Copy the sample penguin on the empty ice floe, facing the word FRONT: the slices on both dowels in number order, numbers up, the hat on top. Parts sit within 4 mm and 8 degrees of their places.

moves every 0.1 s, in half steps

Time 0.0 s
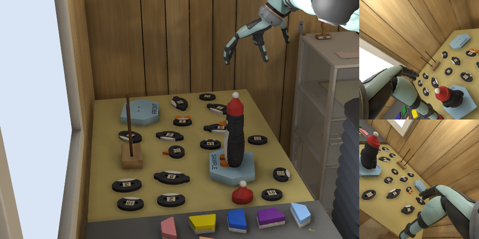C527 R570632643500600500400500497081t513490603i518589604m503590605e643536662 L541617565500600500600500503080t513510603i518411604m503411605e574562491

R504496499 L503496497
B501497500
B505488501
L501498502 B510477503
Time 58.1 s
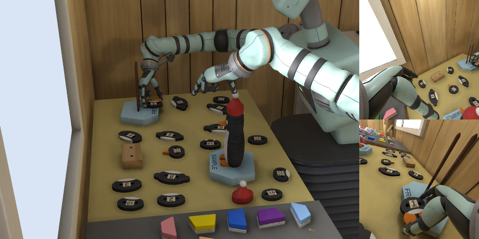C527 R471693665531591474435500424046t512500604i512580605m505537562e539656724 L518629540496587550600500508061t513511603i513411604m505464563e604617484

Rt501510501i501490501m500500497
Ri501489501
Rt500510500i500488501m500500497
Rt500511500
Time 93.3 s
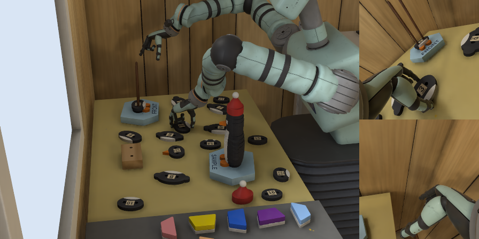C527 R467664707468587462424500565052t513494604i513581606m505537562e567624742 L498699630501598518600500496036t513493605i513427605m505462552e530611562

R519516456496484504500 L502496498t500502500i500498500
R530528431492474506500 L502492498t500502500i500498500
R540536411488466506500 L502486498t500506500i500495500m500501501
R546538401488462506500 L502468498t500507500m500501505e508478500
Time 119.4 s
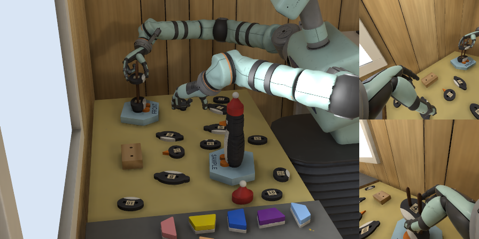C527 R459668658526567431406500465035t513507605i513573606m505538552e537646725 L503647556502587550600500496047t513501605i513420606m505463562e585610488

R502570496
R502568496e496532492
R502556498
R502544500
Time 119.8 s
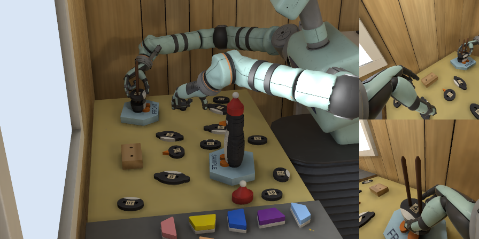C527 R459682657526567431406500465035t513507605i513573606m505538552e538653725 L503647556502586550600500496047t513501605i513420606m505463562e585610488

R502528500
R502516500
R502506500
hold
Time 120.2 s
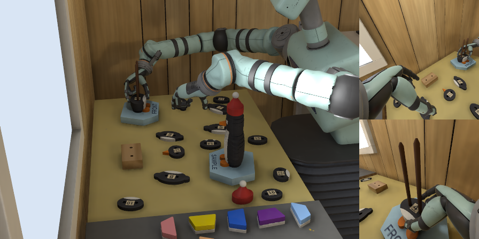C527 R459685657526567431406500465035t513507605i513573606m505538552e538656724 L503647556502586550600500496047t513501605i513420606m505463562e585610488

hold
R502500498500498500500t500505500i500494500
Rt500499500i500499500
Ri500501500
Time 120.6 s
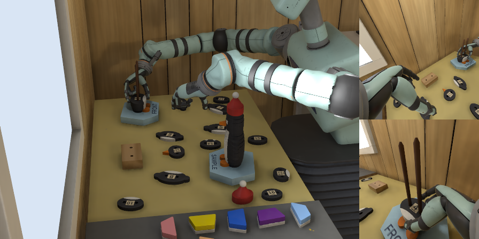C527 R459686657526567431406500465037t514506605i513574606m505538552e538656724 L503647556502587550600500496047t513501605i513420606m505463562e585610488

R502498500t500499500i500502500
R502494502t500498500i500502500
R500488508t500497500i500503500
R493476524t500490500i500508500m500499504
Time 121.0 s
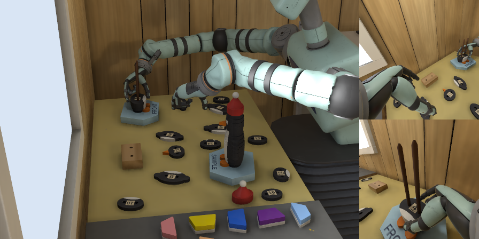C527 R459685659527567431407500464041t513503605i513577606m505537552e538656724 L503647556502586550600500496047t513501605i513420606m505463562e585610488

R487466538t500488500i500510499m500499505
R485460548m500500505
R489460550502500500500m500500505
R517466542504498500500t500499500m500500505
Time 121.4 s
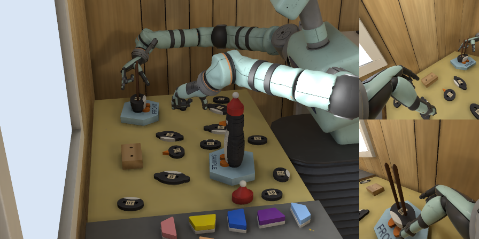C527 R456677669526568432407500464055t513493604i513584605m505537559e537652724 L503647556502586550600500496047t513501605i513420606m505463562e585610488

R551476533506494502500t499499500
R587488524508490504500m500500502
R612496514510486504500e577466562
R624502505512482506500
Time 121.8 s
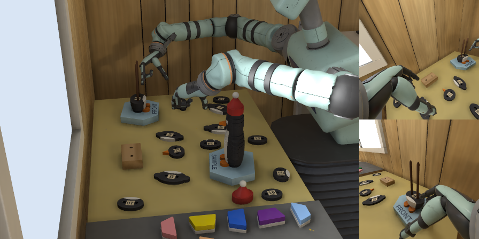C527 R476675673529574439410500457056t513492604i513584605m505536562e550646736 L503646557502586550600500495047t513501605i513420606m505463562e585610488

R624504491516476508500
R623508473524468513500
R617512457530460519500
R609516440529456523500
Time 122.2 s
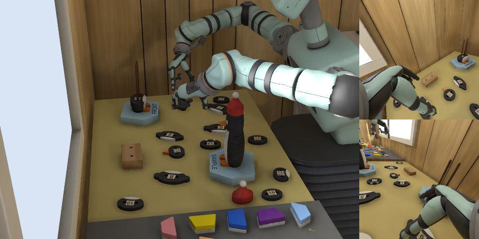C527 R502679667531587462423500437056t513492604i513584605m505536562e563636742 L503647556502586550600500495047t513501605i513420606m505463562e585610488

R602518426527454525500
R592520412523460525500
R580520402518468520500
R568522394512474516500
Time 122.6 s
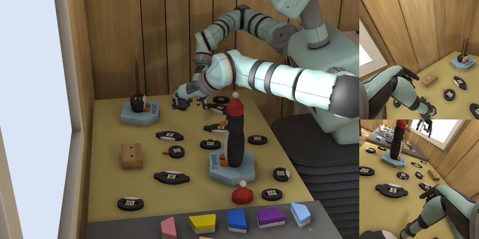C527 R519684648523596485442501418056t513492604i513584605m505536562e558638740 L503647556502587550600500496047t513501605i513420606m505463562e585610488

R558526391508478514500
R550532401506484512500
R542534417504488510500
R527532447502492506500
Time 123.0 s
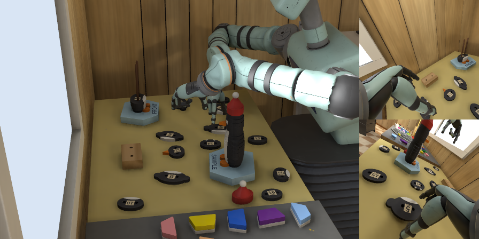C527 R528692628516598492452501412056t513492604i513584605m505536562e540652727 L503647556502587550600500496047t513501605i513420606m505463562e585610488

R515526476
R508514494
R504502500500500502500
R502498500
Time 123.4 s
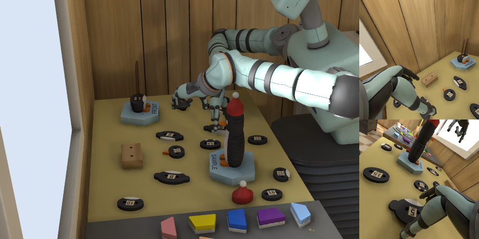C527 R529695626515599492453501412056t513492604i513584605m505536562e538656724 L503647556502587550600500496047t513501605i513420606m505463562e585610488

hold
hold
hold
R502510498t500507501i499496500
R500522496t500513501i499490500
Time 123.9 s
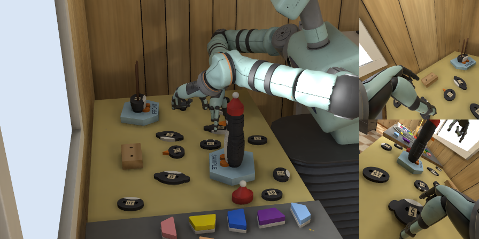C527 R529696626515599492453501412054t513493604i513583606m505536562e538657723 L503647556502586550600500496047t513501605i513420606m505463562e585610488

R500516498t500513500
R500506500t500510500i500494499
R502500500t500498500i500504500
Rt500501500i501500500
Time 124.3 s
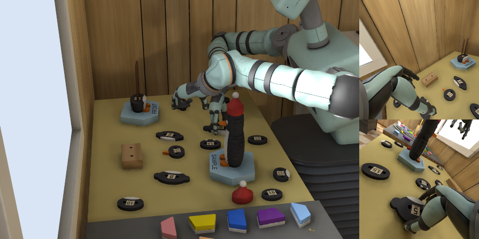C527 R529699625515599492453501412039t513504605i512576606m505536562e538659723 L503647556502586550600500496047t513501605i513420606m505463562e585610488

Rt500508500i501493500m500500497
Rt501511500i501489500
hold
Rt500510500i500491500m500500497
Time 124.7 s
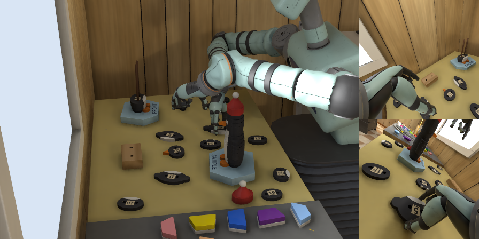C527 R529699625515599492453501412037t513506605i513574606m505537559e538659723 L503647556502586550600500496047t513501605i513420606m505463562e585610488

hold
R502494502500498500500m500500497
R500474502500496500500i501490500m500500497
R496454502500492500500
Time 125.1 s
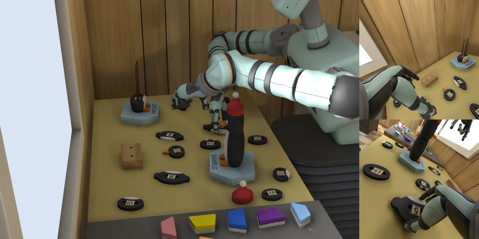C527 R529697625515599493454501411037t513506605i513574606m505537556e538658723 L503647556502586550600500496047t513501605i513420606m505463562e585610488

R488454506500478500500
R482464512500466500500m500501498
R474478515500456498500
R470490515500450498500
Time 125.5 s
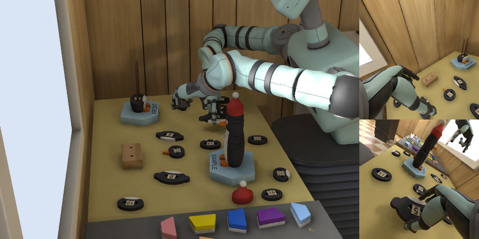C527 R525689628517598497476501403037t513506605i513574606m505537553e537652724 L503647556502586550600500496047t513501605i513420606m505463562e585610488

R468496515500442500500
R466496517500438500500
R466496519500436500500
R466498519500434500500
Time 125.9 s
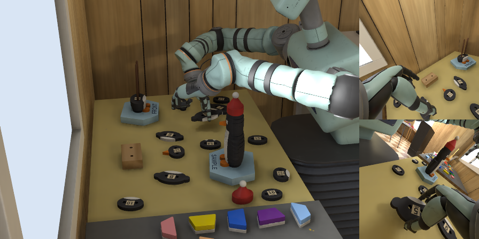C527 R517689632517598504522500402037t513506605i513574606m505538553e532653718 L503647556502587550600500496047t513501605i513420606m505463562e585610488

R466498519500434500500
R466498519500436500500
R468504519502440502500
R472514517502446502500
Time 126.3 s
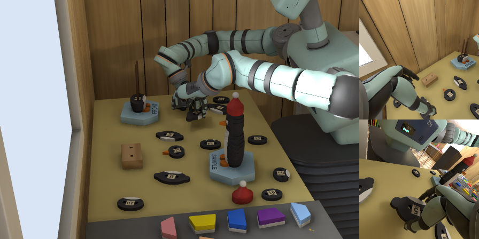C527 R509690636514598511565499424037t513506605i513574606m505538553e526653708 L503647556502587550600500496047t513501605i513420606m505463562e585610488

R482528512502462502500
R490540508502478502500
R496536506502490502500
R500524502
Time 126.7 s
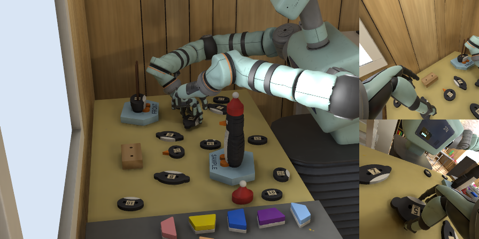C527 R505697638511598514579500438037t513506605i513574606m505538553e524656703 L503647556502586550600500496047t513501605i513420606m505463562e585610488

hold
hold
R504498502t501510499i500491500
hold
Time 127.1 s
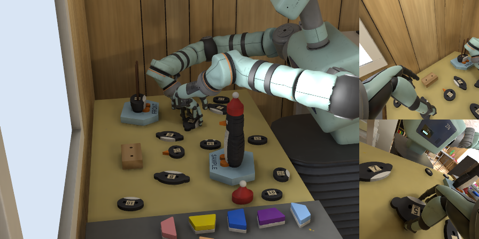C527 R506699638510598514579500438037t513506605i513574606m505538553e524657703 L503647556502586550600500496047t513501605i513420606m505463562e585610488

Rt501507500i500493500
Rt500502500i500498500
R502498500t499499500i500501500
Rt499499500
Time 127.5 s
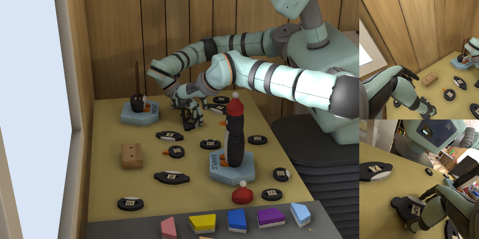C527 R506699638510598514578501438038t513505605i513575606m505538553e524657703 L503647556502586550600500496047t513501605i513420606m505463562e585610488

R502496500t500498500i501502500
R502492502t500498500i500502500
R502486502t500494500i500506500m500500501
R502468500t500490500i500508500m500499505
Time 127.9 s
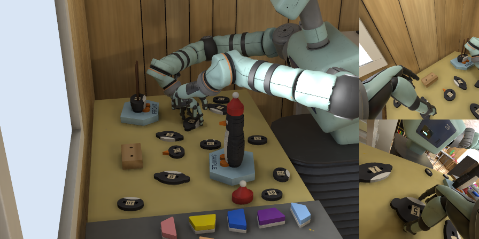C527 R506698638511598514578500438043t512502605i513578606m505538553e524656703 L503647556502586550600500496047t513501605i513420606m505463562e585610488

R502452500500502500500i500508499m500500505
R500452502502512496500t500494499m500500505
R500462502506524494500m500500505
R500476502508540492500
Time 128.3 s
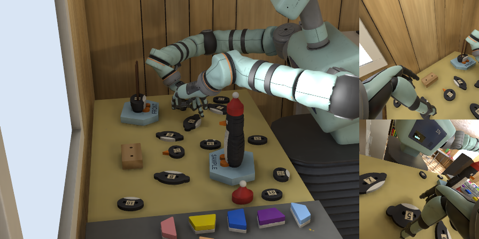C527 R505689638514598515572500431055t512493604i513585605m505537560e523650704 L503647556502586550600500496047t513501605i513420606m505463562e585610488

R500488502508552490500
R498494502508558488500m500500501
R498498504506562486500
R500500504504562484500
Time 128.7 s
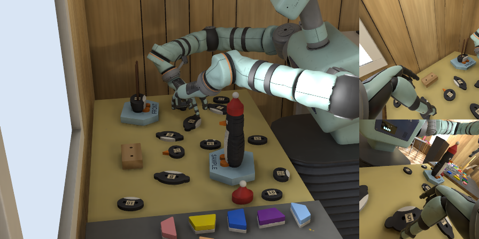C527 R505687638529595512536501407056t512492604i513585605m505537562e527650711 L503647556502586550600500496047t513501605i513420606m505463562e585610488

R500500504504560484500
R500502506502560484500
R500502506498562484500
R500500506496562484500
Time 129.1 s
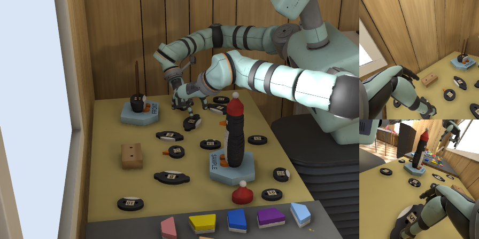C527 R505688639543590496490501400056t512492604i513585605m505537562e533650720 L503647556502586550600500496047t513501605i513420606m505463562e585610488

R500500506496560484500
R502502506494560486500
R504502506492562486500
R504500506490562486500
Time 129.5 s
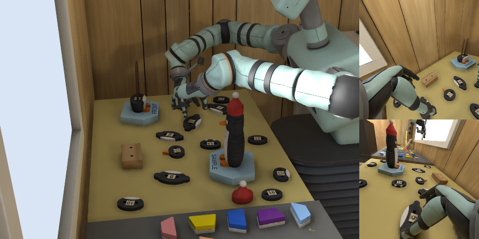C527 R505689639546584472446501416056t512492604i513585605m505537562e542648729 L503647556502586550600500496047t513501605i513420606m505463562e585610488

R504500506488560488500
R504502506488556490500
R504502504488552492500
R504500504490544494500
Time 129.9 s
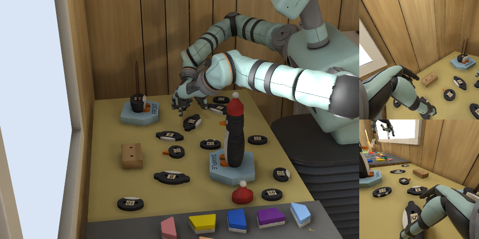C527 R505689639535577447416501446056t512492604i513585605m505537562e550643736 L503647556502586550600500496047t513501605i513420606m505463562e585610488

R504498504492536496500
R504500502492530498500
R504500500492526498500
R504502500494526498500
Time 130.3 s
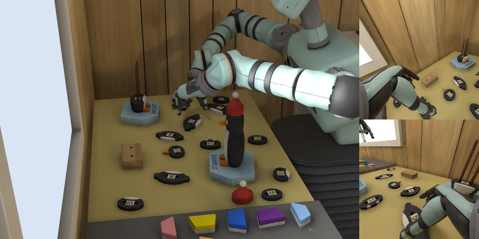C527 R505690639523573435405501468056t512492604i513585605m505537562e554642738 L503647556502586550600500496047t513501605i513420606m505463562e585610488

R504504502494528500500
R506508502492530500500
R506514500490532500500
R502520500492526500500e508548500
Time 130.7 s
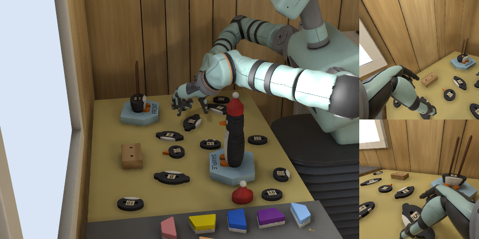C527 R506692639508569428401500489056t512492604i513585605m505537562e557650740 L503647556502586550600500496047t513501605i513420606m505463562e585610488

R502522502496516500500
R502512500498508500500
R502502500
hold
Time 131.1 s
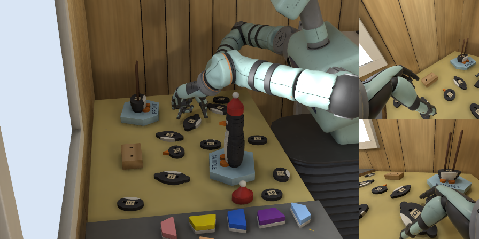C527 R506695640502567426400500497056t512492604i513585605m505537562e558655740 L503647556502586550600500496047t513501605i513420606m505463562e585610488

hold
R502512498500502500500t501505501i500498500
R504522496500504500500t501511501i500492500
R504518498500504500500t500514501i500490500
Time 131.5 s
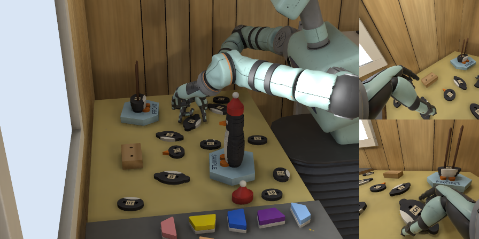C527 R506699639501567426400500499045t513499605i513578606m505537562e559658739 L503647556502586550600500496047t513501605i513420606m505463562e585610488

R502508500t500511500
Rt500502500i500499500
Rt499502500i500499500
Rt499505500i500494500m500500497
Rt499509500i500491500
hold
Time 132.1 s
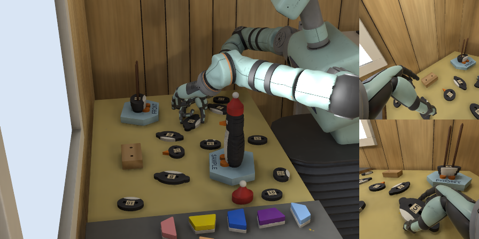C527 R506699639501567426400500499038t514505605i513574606m505537559e559659739 L503647556502586550600500496047t513501605i513420606m505463562e585610488

Rt499511500i500490500m500500497
hold
R502494500m500500497
R500474500t499510499
R494448500m500500498
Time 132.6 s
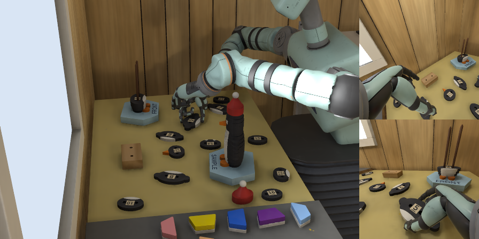C527 R506697639501567426400500499037t512506605i513574606m505537556e558658739 L503647556502587550600500496047t513501605i513420606m505463562e585610488

R480422500500498500500
R462404501500494500500t501510500m500500498
R446398503500494500500
R436402503500492500500
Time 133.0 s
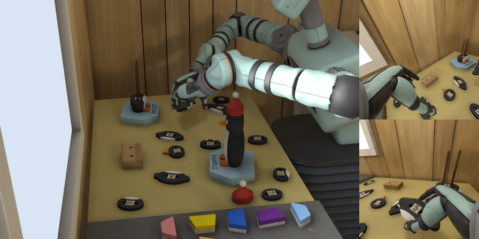C527 R497679639503568426400500496037t512506605i513574606m505537554e554643738 L503647556502587550600500496047t513501605i513420606m505463562e585610488

R432408504500492500500m500501499
R432412508498492500500
R428416512498488500500
R422418516500486502500
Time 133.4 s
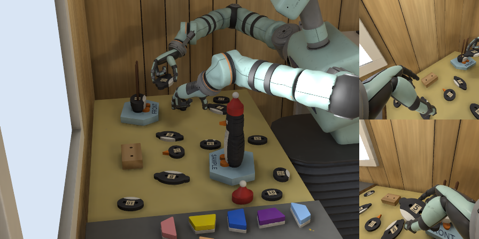C527 R482660641509567427401501489037t513506605i513574606m505538553e548635734 L503647556502587550600500496047t513501605i513420606m505463562e585610488

R415422524500486502500
R411426530500484500500
R409436536498482500500
R413450540500482502500
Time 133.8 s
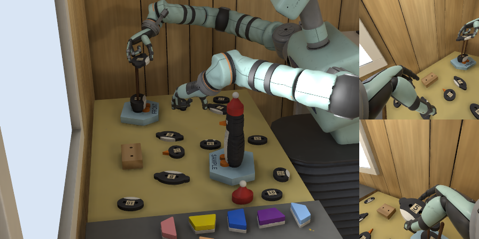C527 R462644648518567428403501476037t513506605i513574606m505538553e537636724 L503647556502587550600500496047t513501605i513420606m505463562e585610488

R423466540500482502500
R439480537500486500500
R465498525500492500500
R490508514502496502500
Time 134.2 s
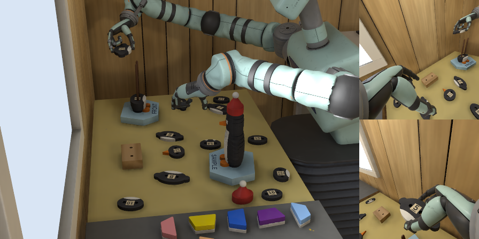C527 R449640656527567430407500464037t513506605i513574606m505538553e527635711 L503647556502587550600500496047t513501605i513420606m505463562e585610488

R502508508502498502500
hold
hold
hold
hold
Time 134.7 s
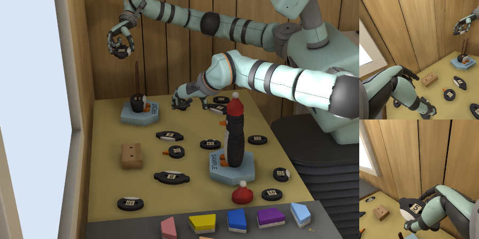C527 R448641657527567431407500464037t513506605i513574606m505538553e526636711 L503647556502586550600500496047t513501605i513420606m505463562e585610488

hold
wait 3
R516504502500502500500
R532514505
R546520507500504500500
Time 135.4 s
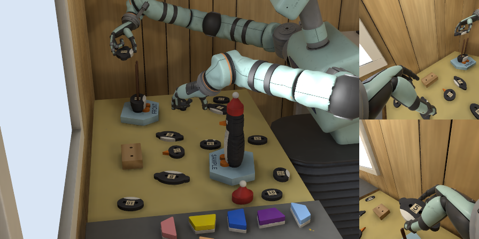C527 R451643657526568431406500465037t513506605i513574606m505538553e529637715 L503647556502586550600500496047t513501605i513420606m505463562e585610488

R552522507500504500500
R540522507
R524518505500500500500
R510516500
